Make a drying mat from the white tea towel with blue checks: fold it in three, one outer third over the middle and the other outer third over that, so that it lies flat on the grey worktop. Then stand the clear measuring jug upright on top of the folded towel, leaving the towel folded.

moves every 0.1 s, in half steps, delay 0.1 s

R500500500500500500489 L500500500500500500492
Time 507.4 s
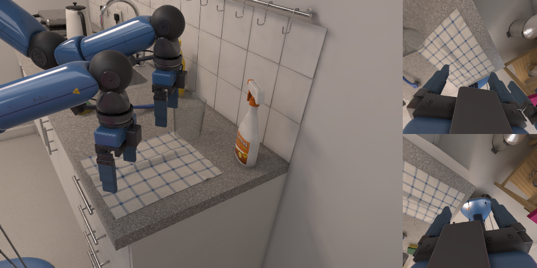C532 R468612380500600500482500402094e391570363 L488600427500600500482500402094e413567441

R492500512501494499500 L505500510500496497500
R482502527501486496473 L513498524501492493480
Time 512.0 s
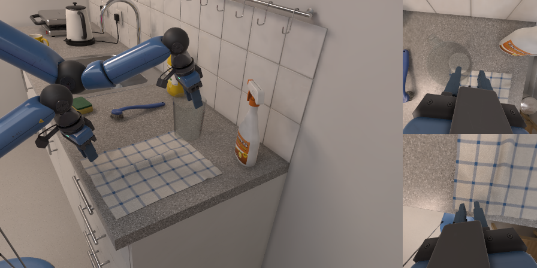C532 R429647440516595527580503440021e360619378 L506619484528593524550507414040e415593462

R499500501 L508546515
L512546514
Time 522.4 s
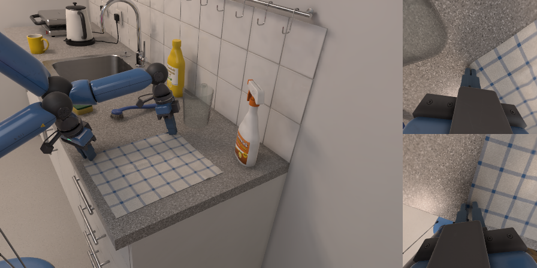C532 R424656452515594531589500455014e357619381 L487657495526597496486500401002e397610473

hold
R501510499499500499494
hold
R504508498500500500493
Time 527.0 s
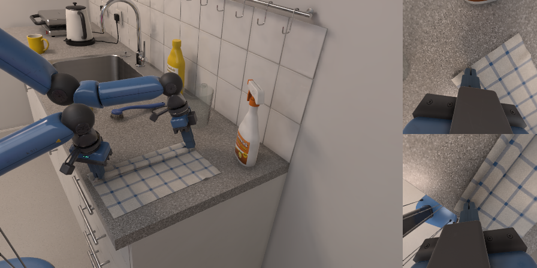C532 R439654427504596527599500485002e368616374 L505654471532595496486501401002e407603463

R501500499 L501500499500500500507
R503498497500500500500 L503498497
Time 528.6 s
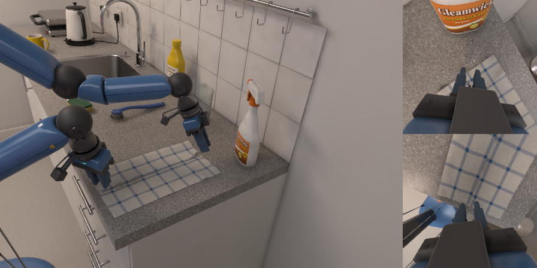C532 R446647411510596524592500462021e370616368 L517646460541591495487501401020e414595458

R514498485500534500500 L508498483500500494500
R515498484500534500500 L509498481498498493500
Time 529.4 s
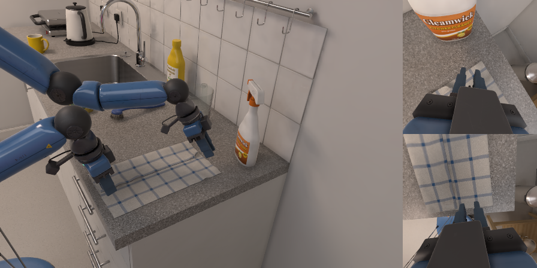C532 R453646404521596515557501418021e370616368 L521646451551586495488501401020e412598454

R514500483500534500500 L509498481498498493500
R514500483500534500500 L508498480498500493500
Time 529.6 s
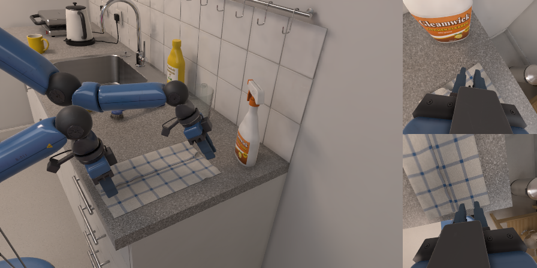C532 R455647402523596513546501411021e370616367 L522646449553585495489501401020e411599453

R512500484500534500500 L507498481498500493500
R512500484499534499500 L508498483498498493500
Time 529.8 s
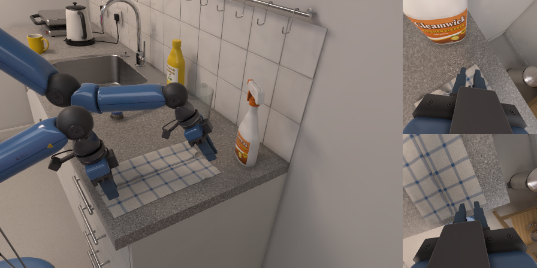C532 R456647400524597510534501406021e371615368 L523646447555583494489500401020e411599452

R512500484499534499500 L508498483498498493500
R512500484500534500500 L508500483500498494500
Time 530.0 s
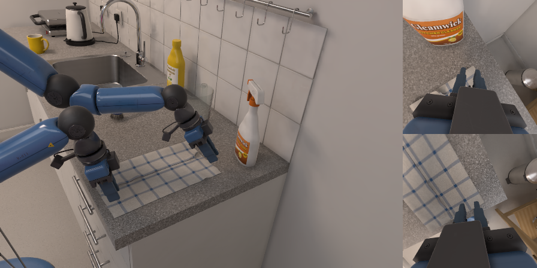C532 R458647399526596506521500402021e371615368 L524646445557582494490500400020e411599451

R512502484500534500500 L507502484500498492500
R511504486500534500500 L507504484500500492500
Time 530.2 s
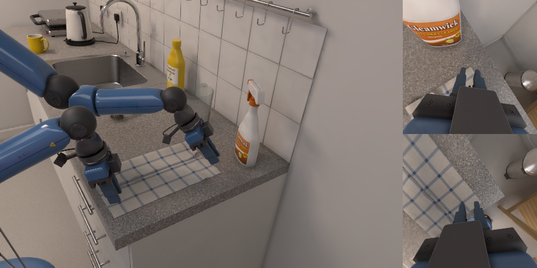C532 R459647397526596503511500401021e372615368 L525646443559581495491500400020e411599451

R507514490500534500500 L505516489498500493500
R504524493500530500500 L504524493500498494500
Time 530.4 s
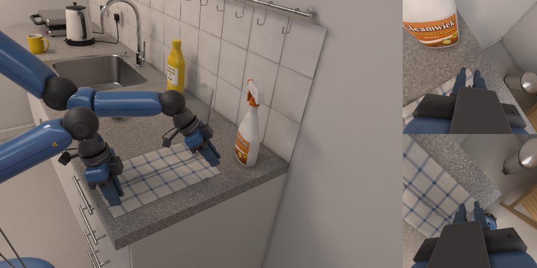C532 R460648395526596499495500400021e373614368 L526647441562578494491500400020e410600450

R503526494500522500500 L501526496498498496500
R500520497500514500500 L501518499
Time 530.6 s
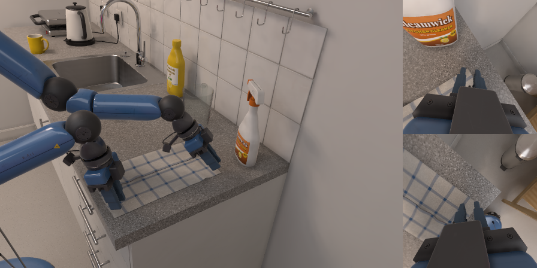C532 R460651395526597497486500401021e373614369 L526650441563577495492500400020e409601449

R499512499500508500500 L499510501
hold
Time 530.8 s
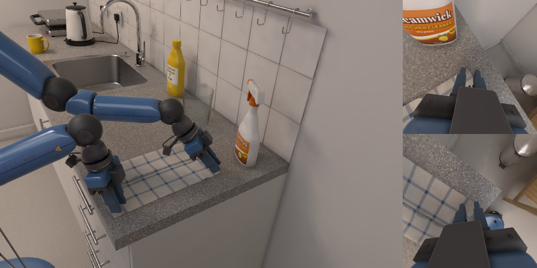C532 R460653395526597496482500402021e373614369 L526652441563577494492500400020e409601450

hold
R499498501
hold
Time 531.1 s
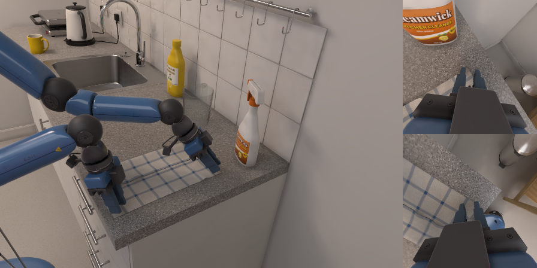C532 R460653395526597496482500402021e373614369 L526652441563577494492500400020e409601450

hold
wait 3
R503504500 L499504499502502507503
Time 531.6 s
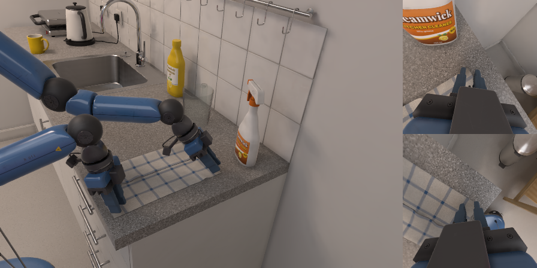C532 R460653395526597496482500402021e373614369 L526652441563577494492500400020e409601450

R503508500500500500503 L499510499502502513500
R503512500 L500512500502500513500
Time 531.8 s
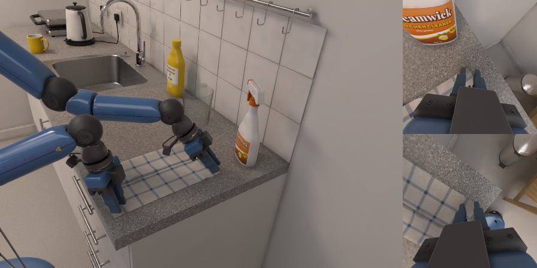C532 R460653395526597496482500402021e373614369 L526652441562579494491500400020e410600449

R501514499 L499516499500500508500
R501516499 L499516499
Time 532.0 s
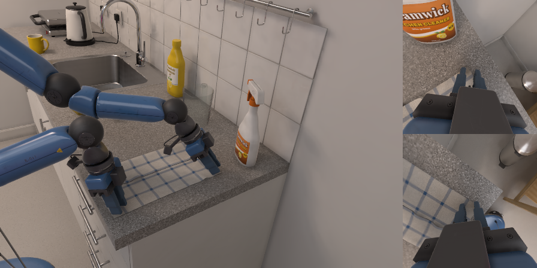C532 R461655395526597496482500402022e373614369 L526654441557582495491500400022e414596449

R500516500500500500492 L499516501500500500492
R499510501 L499510501
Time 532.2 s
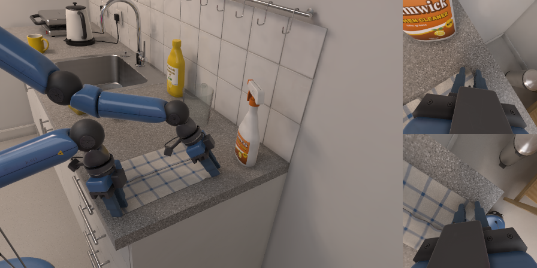C532 R461657395526597496482500402024e373614369 L526656441557582494491500400023e414595449

R499508501500500500490 L497510503501500501490
R500508503500500500491 L500510503500500503492
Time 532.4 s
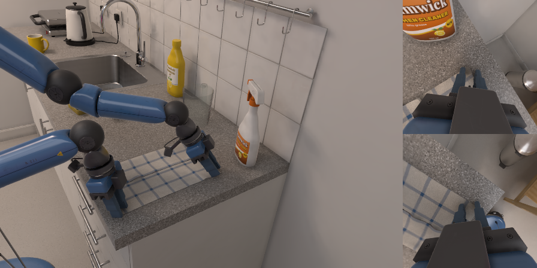C532 R461657395526596496482500402014e373614369 L526656441557582495491500400014e414595449

R502506504499500501493 L502510504500500503493
L502508504
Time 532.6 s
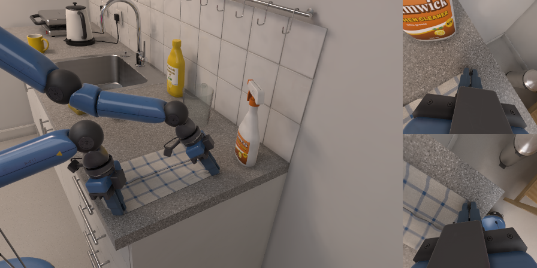C532 R461657395526596496482500402007e372614369 L526656441557582495491500400006e414595449

R501506501501500501495 L500508506500500500495
hold
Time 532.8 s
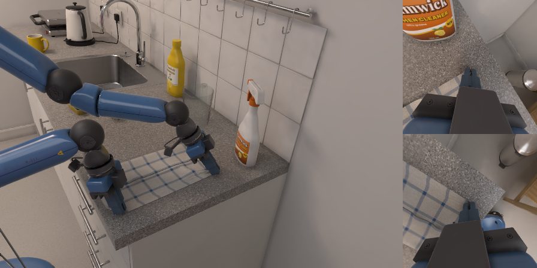C532 R461657395526596495482500402002e373614369 L526656441557582495491500400002e414595449

hold
hold
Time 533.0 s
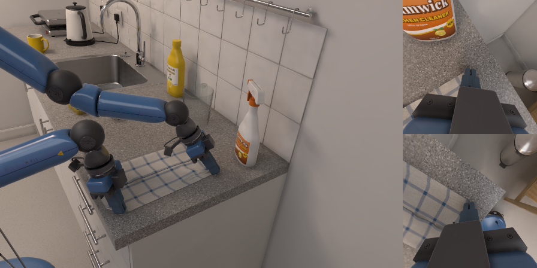C532 R461657395526596496482501402002e373614369 L526656441557582494490500400002e414595450

R493480507 L496482513502500504500
R484454517 L491456524502500507500
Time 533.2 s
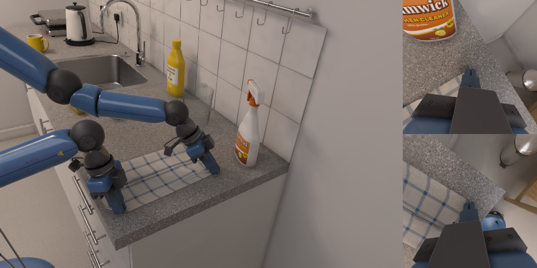C532 R461656395526597496482501402002e373614369 L526655441556582494490500400002e414596450

R473446535 L480444542500500508500
R460454551 L466450556502500513500
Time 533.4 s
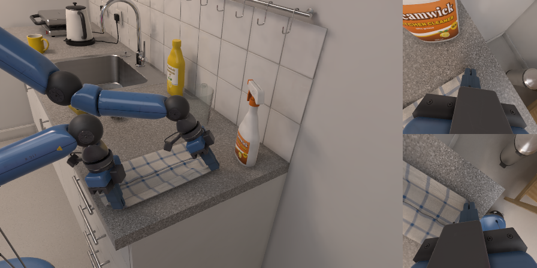C532 R459650398526596496482501402002e372614371 L525650445554584495490500400002e412598452

R454470561 L455468568502500516500
R451488564 L454486572503500517500
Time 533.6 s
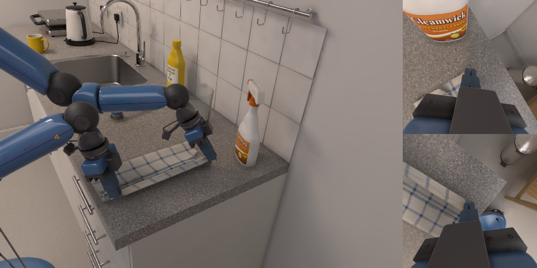C532 R455646404526596496482501402002e370614374 L520645451549587495490500400002e411599455

R452512562 L458512570503498517500
R459530555 L465530563502498516500
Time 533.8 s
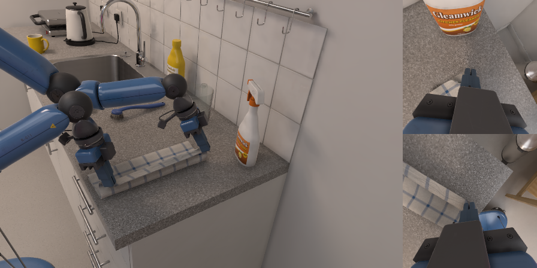C532 R449645412526596496482501402002e368615377 L515645459543590496490500400002e410600458

R474538536 L476538543502500510500
R485534519 L486534523502500504500
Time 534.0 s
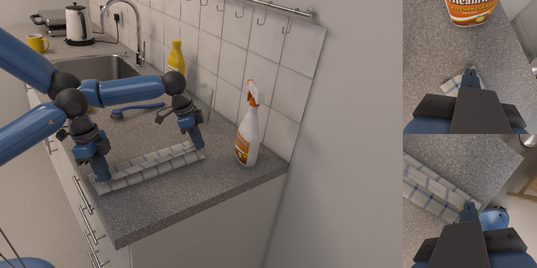C532 R446649417526596496482501402002e366616378 L511649465538592496491499400002e409601460

R492522506 L496520510501500501500
hold
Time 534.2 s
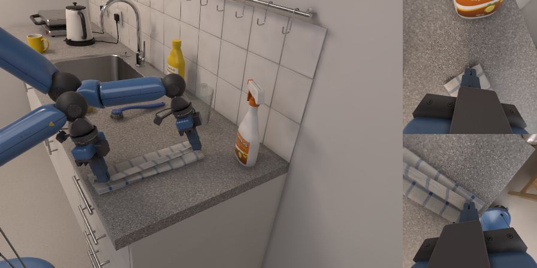C532 R445652419526596496482501402002e365616378 L510652466537593496491499400002e409601461

hold
hold
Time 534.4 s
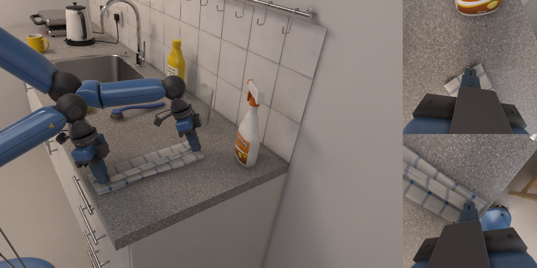C532 R444653419526596496482501402002e365616378 L510653466536593496491499400002e409601461

R497502500499500501510 L500498506501500499510
R496502502499500501507 L499498507501500499507
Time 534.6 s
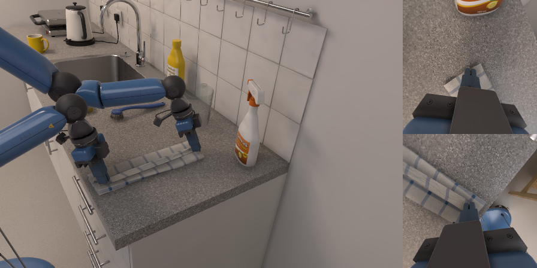C532 R444653419526596496482501402002e365616378 L510653466536593496491499400002e409601461

R494500503 L497496509
R495500506500500500507 L496498510501500499510
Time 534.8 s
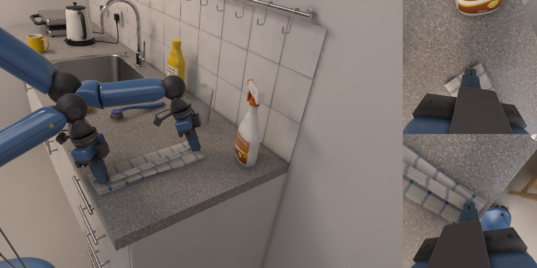C532 R444653419526597496482500402011e365616378 L510653467537593496491500400002e409602461

R489500514 L489502514500500503500
R484502523500498500505 L484502523500500508509
